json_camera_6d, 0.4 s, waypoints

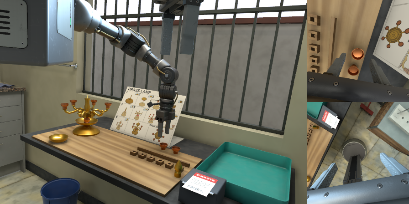R 40 -102 414, -8 98 18, 23 20 -95, 110. L 50 154 1084, -9 98 18, 53 -10 84, 60. Camera 437, 8 -98 -18
{"right": {"position": [0.040, -0.102, 0.414], "rotation": [0.970, 0.037, 0.242, 0.230, 0.195, -0.953], "gripper": 0.110}, "left": {"position": [0.050, 0.154, 1.084], "rotation": [-0.845, -0.168, 0.507, 0.527, -0.104, 0.843], "gripper": 0.060}}

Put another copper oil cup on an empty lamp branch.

{"right": {"position": [0.040, -0.102, 0.414], "rotation": [0.970, 0.038, 0.240, 0.228, 0.195, -0.954], "gripper": 0.110}, "left": {"position": [0.052, 0.214, 1.092], "rotation": [-0.831, -0.166, 0.531, 0.551, -0.110, 0.827], "gripper": 0.060}}
